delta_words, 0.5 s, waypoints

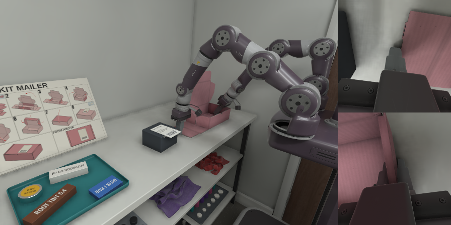R 328 400 1150, -37 86 35, 69 0 73, 14. L 65 405 853, -6 100 7, 69 -1 72, 0. Base. Camera 423, 1 34 94, 100 -4 0

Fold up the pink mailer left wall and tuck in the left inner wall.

R right 1 down 4 away 2 tipaway 1 close 2 L left 1 down 3 tipleft 1 B500499500
